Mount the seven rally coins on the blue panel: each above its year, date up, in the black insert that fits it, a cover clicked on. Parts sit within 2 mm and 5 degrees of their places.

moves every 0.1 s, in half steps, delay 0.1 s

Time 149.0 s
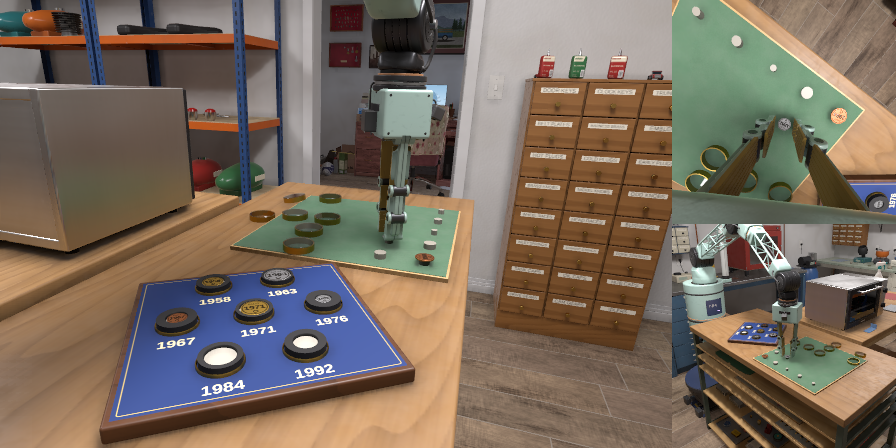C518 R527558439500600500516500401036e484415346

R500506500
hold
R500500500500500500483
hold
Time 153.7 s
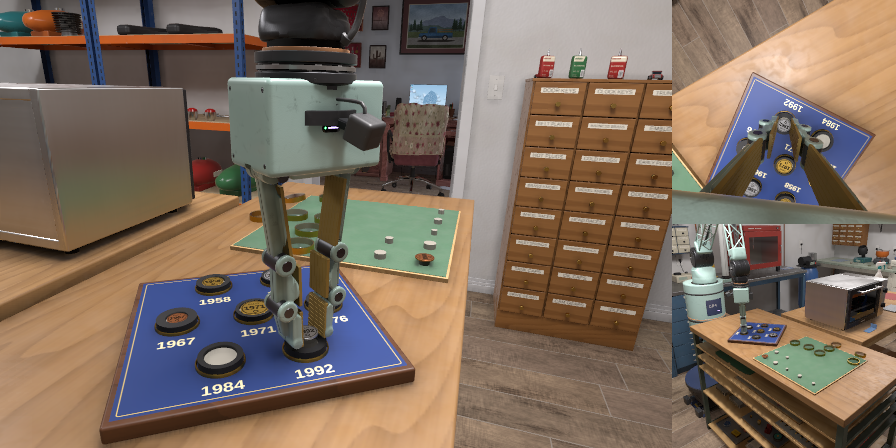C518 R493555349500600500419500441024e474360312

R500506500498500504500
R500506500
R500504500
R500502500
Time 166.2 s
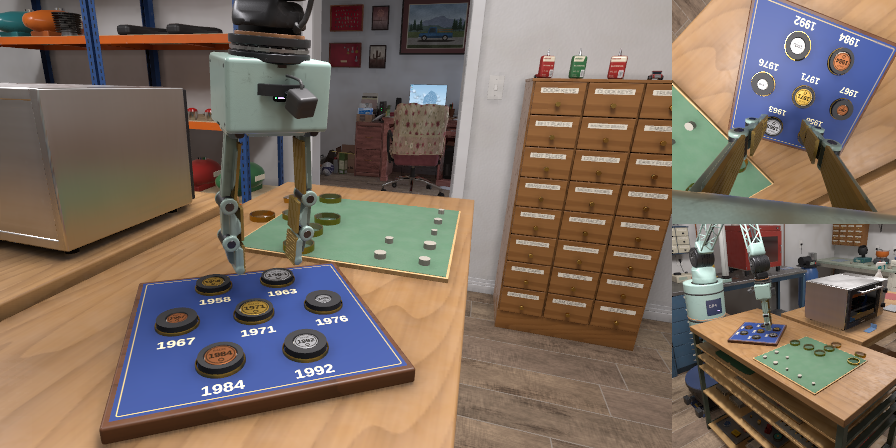C518 R479549389493599511410499456066e463364321

R519500631516510504500
R518500633516510504500
R519500631516512504500
R517502632517512502500
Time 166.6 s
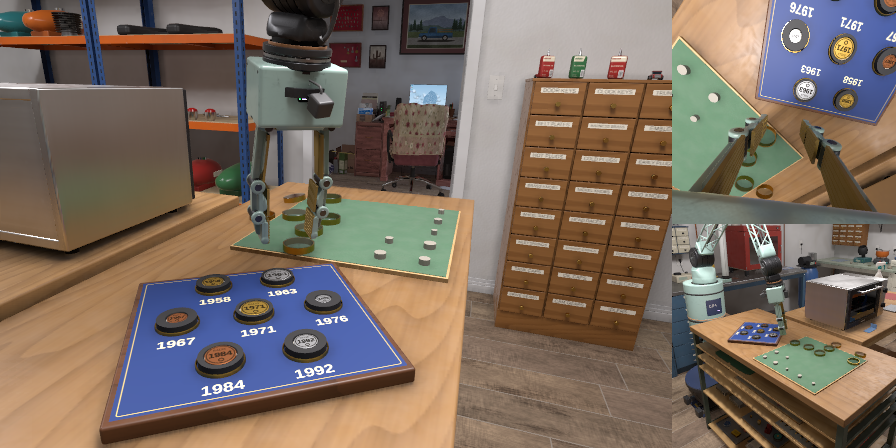C518 R483548415492598518407499463066e464375330

R517502632517510502500
R518500633517510502500
R521500632517512502500
R519500631517512502500
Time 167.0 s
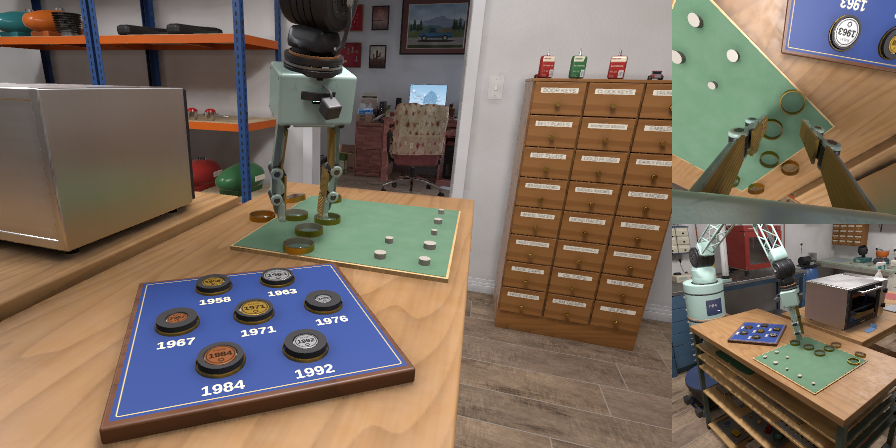C518 R486548439491597524405499469066e465384336

R519502631517512502500
R518502633517512502500
R519502631518512501500
R518502633518510501500
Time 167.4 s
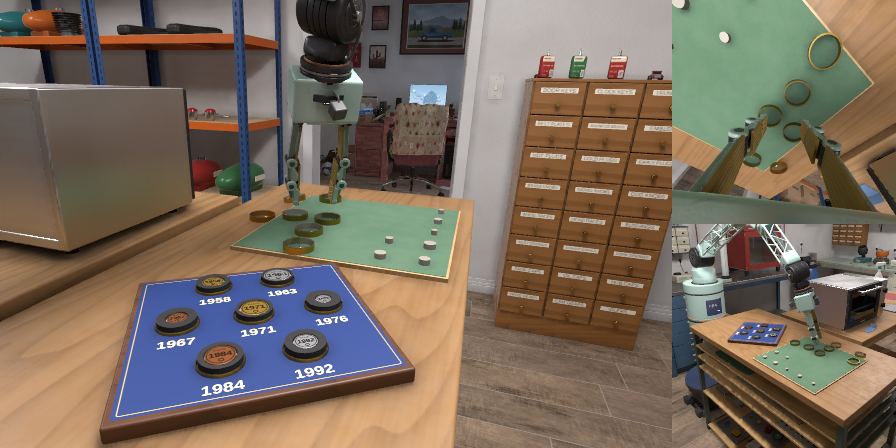C518 R490548465491595531403499477066e466400345

R517502632518510501500
R519504629518510501500
R518506621518512501500
R516508609516510500500
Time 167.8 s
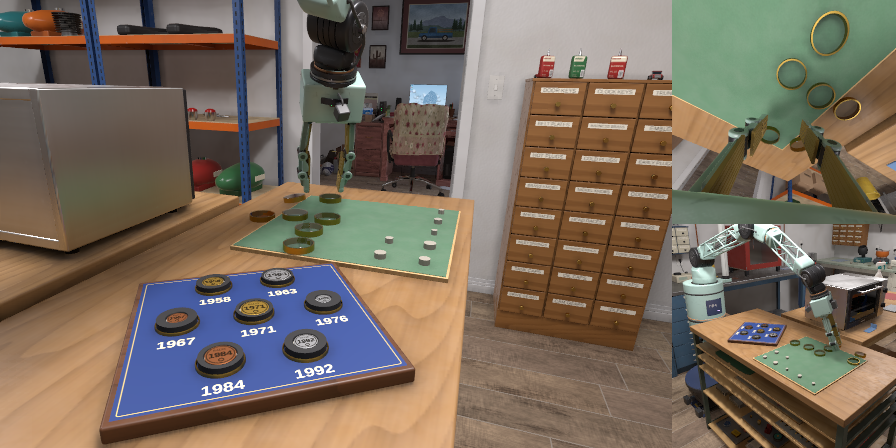C518 R494548491493592538401499484066e467421354

R513510596516508500500
R511510579514506499500
R509510559512506500500
R506512540510504499500
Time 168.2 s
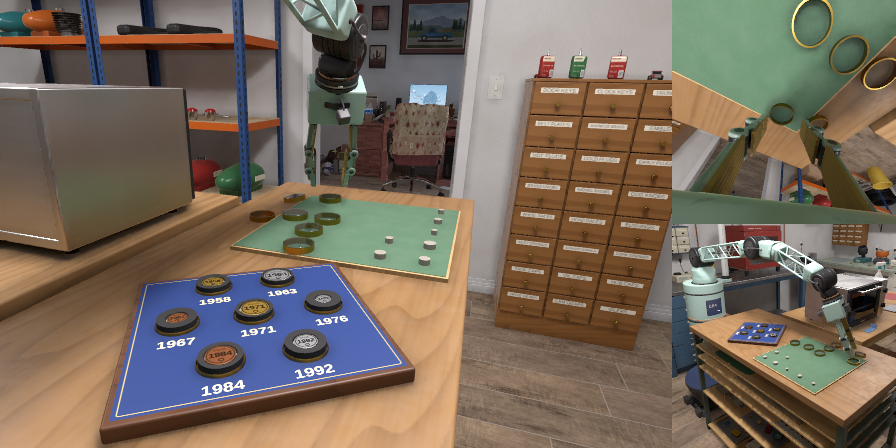C518 R497550509495590543401499489066e467452362

R504508523
hold
R500504504
hold
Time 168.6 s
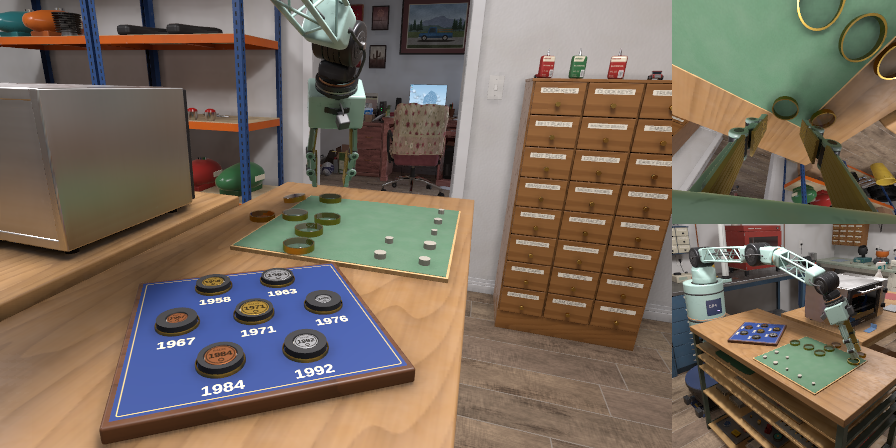C518 R497551512496589546401500490066e467455362

R501500503502500501500
hold
hold
hold
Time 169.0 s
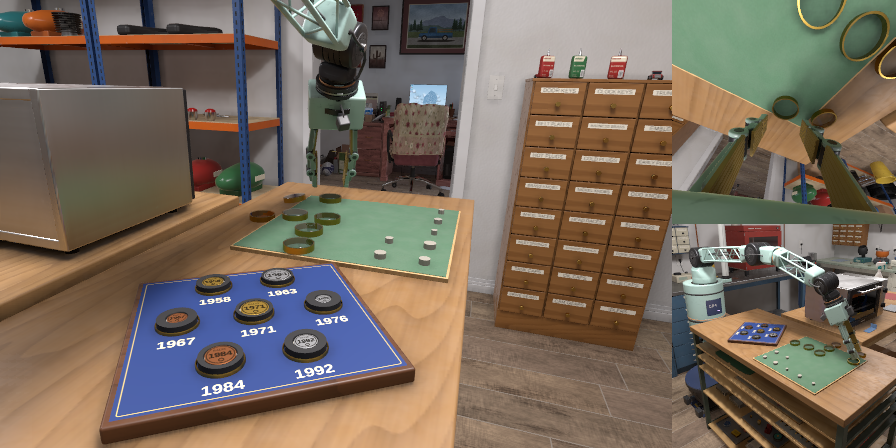C518 R497551512495588547401500490066e467454362

hold
R500508500
R500518500
R500528500
R500530500
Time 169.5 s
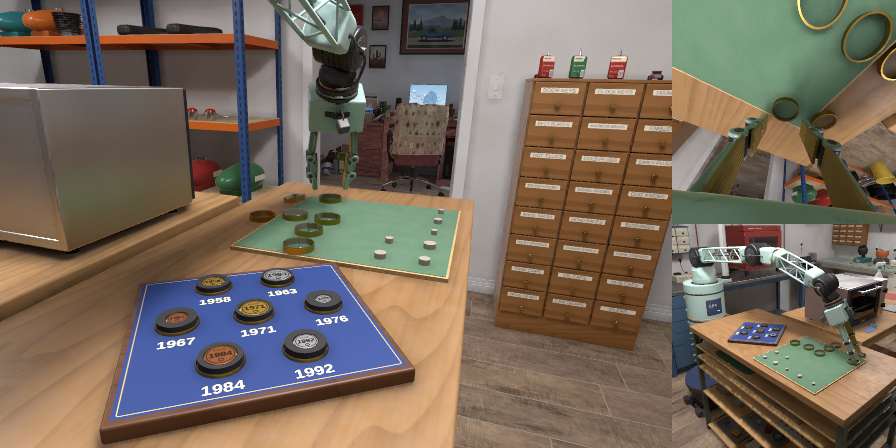C518 R497553512495588547401500490066e467455362

R500526500
R502518501
R502510501
hold
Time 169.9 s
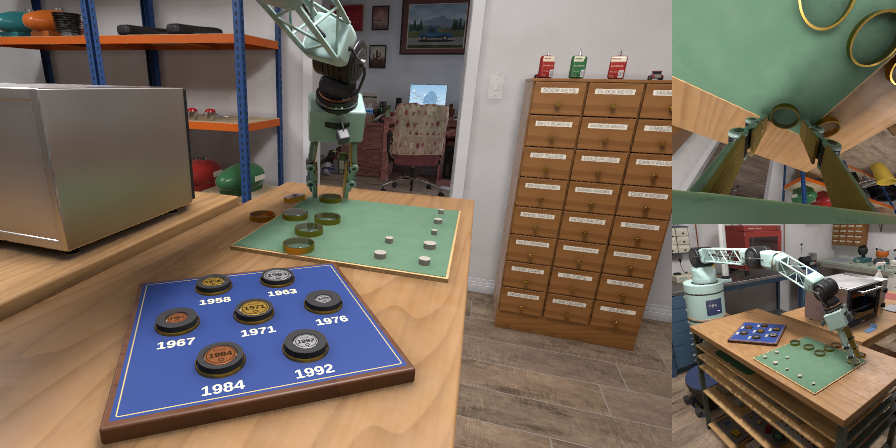C518 R497558512495588547401500490066e467460362

hold
R500500500500500500482
hold
hold
hold
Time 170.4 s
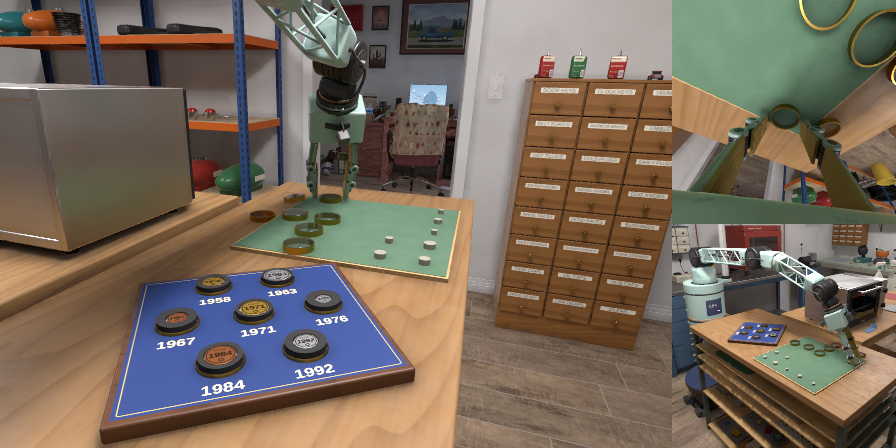C518 R497559512495588547401500490064e467460362

hold
hold
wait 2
R500490500
R499480497
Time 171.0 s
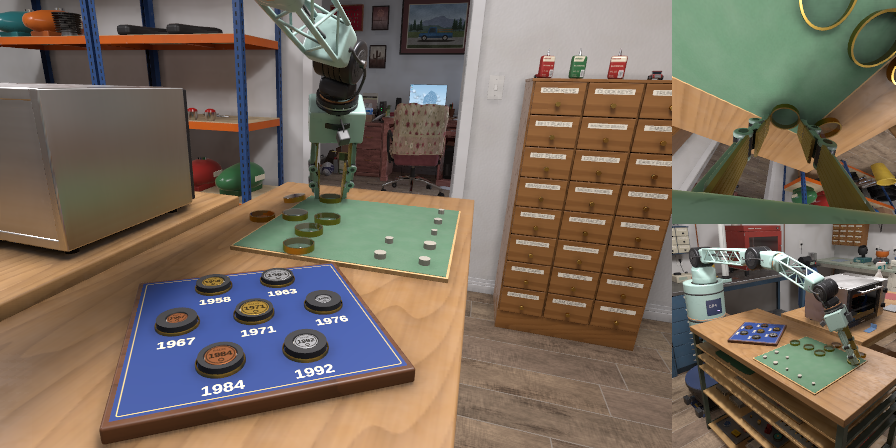C518 R497558512495588547401500490056e467459362

R499464490500498500500
R497456480500494500500
R493460458498488499500
R489470437497482501500
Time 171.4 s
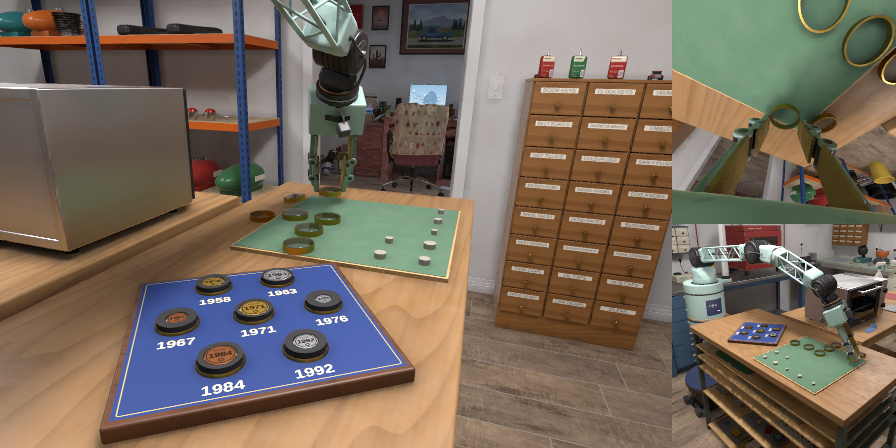C518 R497553511495588548401500488056e468449361

R487482415497478501500
R487492404496472503500
R483498393495468502500
R480500382494464503500
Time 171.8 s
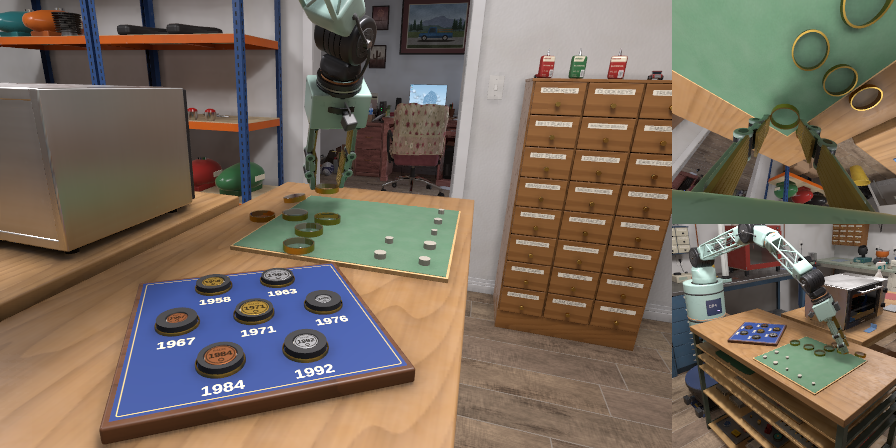C518 R495548492488587548404502472056e471418352

R480500370494462503500
R480498366494460503500
R477502367492458502500
R477500367492458502500
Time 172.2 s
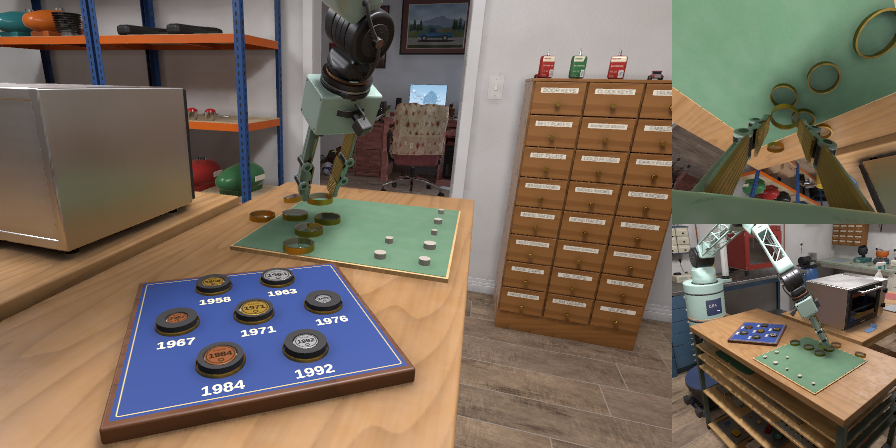C518 R491548469479587544412503452056e474404344

R475500366492458502500
R477500367494458503500
R476500368494458503500
R479502368494458503500
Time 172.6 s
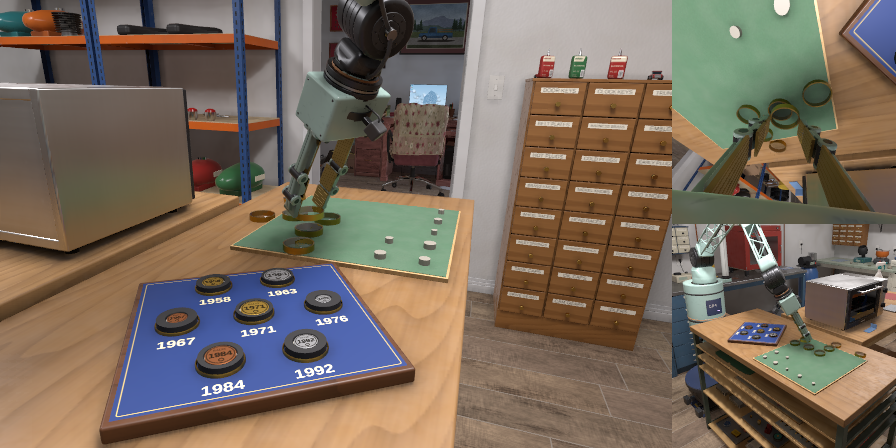C518 R487548441469588536429503430056e478391335

R480502366492458502500
R481504369494460503500
R479508372494460503500
R481510385494464503500
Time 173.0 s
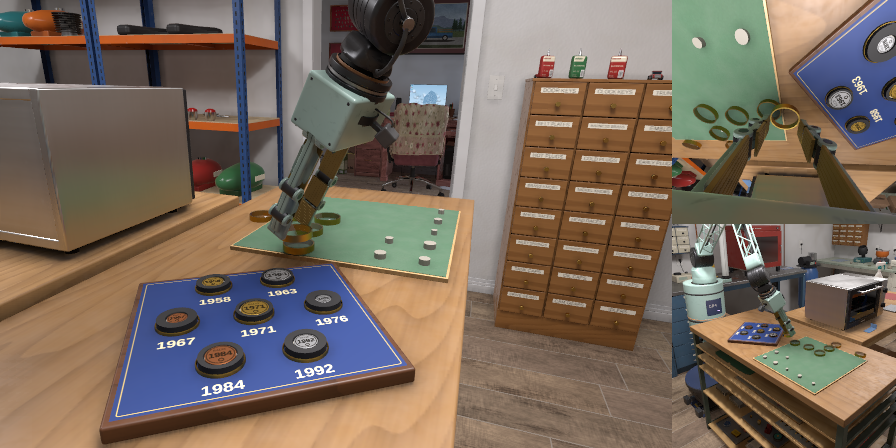C518 R483549410460588525453503412056e483380325

R484512405492468502500
R489514432493476501500
R494514460495484502500
R498512483
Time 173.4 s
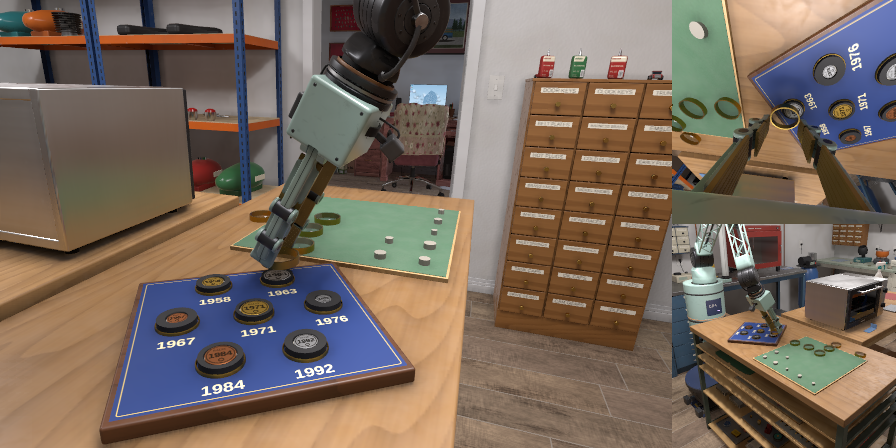C518 R480551392456588515470501405056e485378323

R499510497
hold
hold
hold
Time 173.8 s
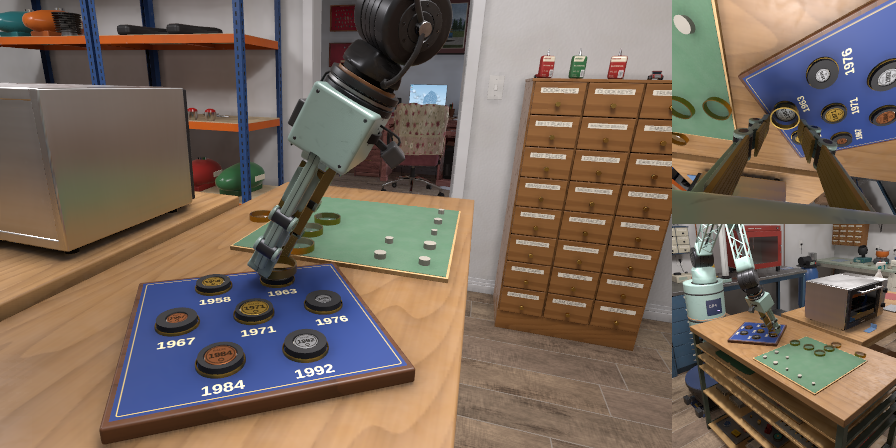C518 R479553391455588513472499404056e486380324

hold
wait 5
R500506500498500499500
R500510500
R500514500497500501500
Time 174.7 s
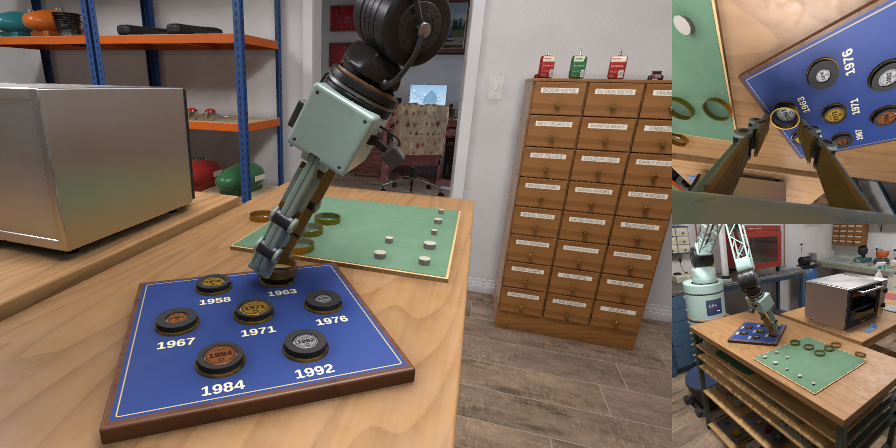C518 R479554391455588512472499404056e486380324

R500512500
R500512500500500500500
R500510500
R500508500
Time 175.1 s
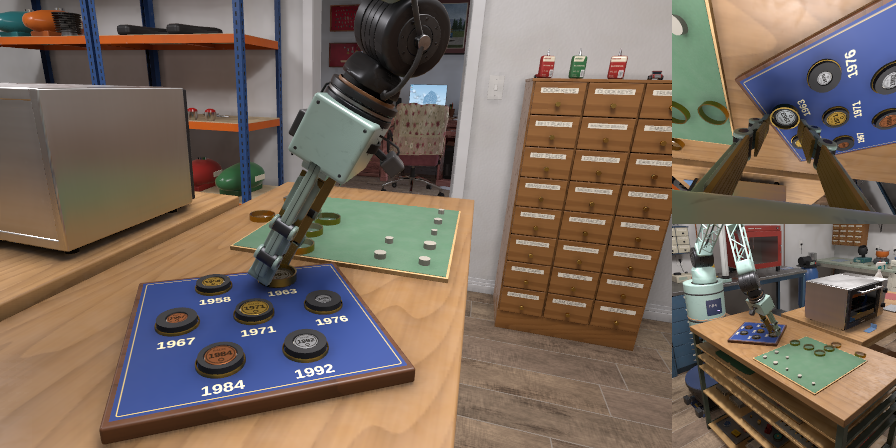C518 R479556391454588511472498404056e486382325

R500508500
R500512500
R500514500
hold
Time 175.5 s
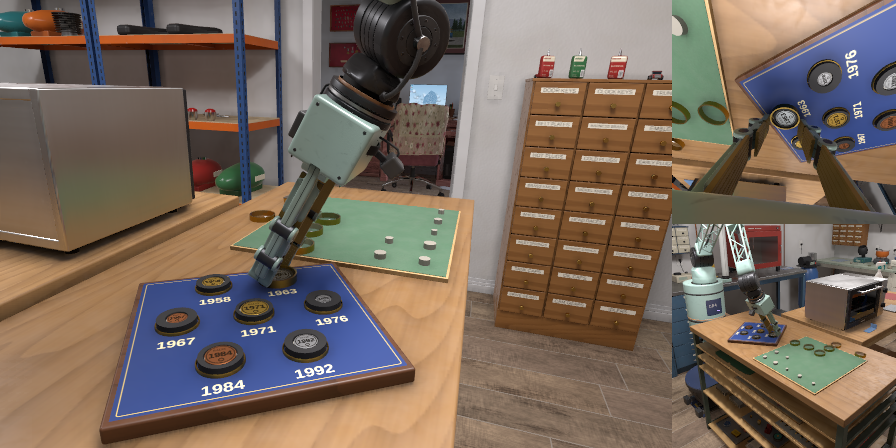C518 R479556391455588512472499404056e486382325

hold
R500506500
R500500500498500499510
R500500500498500499509
hold
